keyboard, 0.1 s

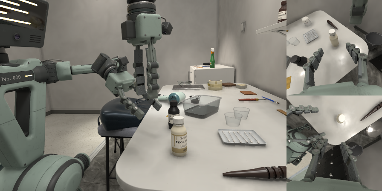R 3 73 422, 0 100 0, 47 0 -88, 46. L 6 151 511, 64 58 -51, -62 0 -79, 79. Camera 267, -1 21 98, 100 6 0

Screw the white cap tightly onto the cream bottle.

esc
